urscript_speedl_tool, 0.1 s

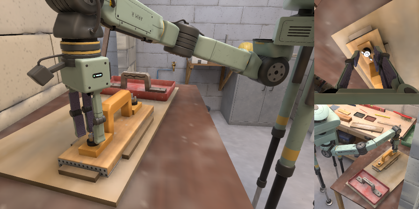R -129 194 330, 0 100 0, -76 0 65, 38. Base. Camera 1169, 1 38 93, 100 -2 0

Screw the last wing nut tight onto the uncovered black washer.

speedl(in_tool([0.000, 0.000, 0.000, 0.00, 0.00, 0.26]), a=5)
rq_move(255)
set_base([0.000, 0.000, 0.00])
